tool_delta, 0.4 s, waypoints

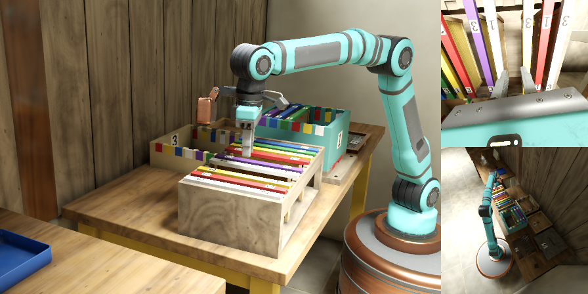R 81 396 1155, 0 100 0, -24 0 -97, 27. Camera 609, 1 32 95, 100 -3 0

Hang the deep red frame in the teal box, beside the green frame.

R489569519500500520500
